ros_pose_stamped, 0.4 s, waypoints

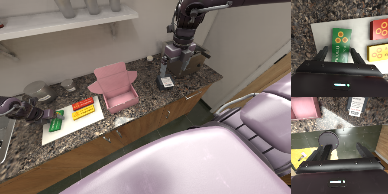R 384 -313 334, 0 0 -100, 0 -100 0, 110. L 607 377 32, 21 -3 -98, -17 -98 0, 76. Base. Camera 121 -33 630, 52 -27 -81, -45 -89 0
right_pose: {position: {x: 0.3844, y: -0.3126, z: 0.3343}, orientation: {x: -1.000, y: 0.000, z: 0.001, w: 0.001}}
right_gripper: {position: 0.1100}
left_pose: {position: {x: 0.6075, y: 0.3766, z: 0.0321}, orientation: {x: 0.991, y: -0.087, z: 0.105, w: 0.008}}
left_gripper: {position: 0.0760}
base: {forward: 0.0000, left: 0.0000, turn_left: 0.000}

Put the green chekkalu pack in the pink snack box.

right_pose: {position: {x: 0.3843, y: -0.3120, z: 0.3344}, orientation: {x: -1.000, y: 0.000, z: 0.001, w: 0.001}}
left_pose: {position: {x: 0.6072, y: 0.3765, z: 0.0290}, orientation: {x: 0.991, y: -0.087, z: 0.106, w: 0.008}}
left_gripper: {position: 0.0510}
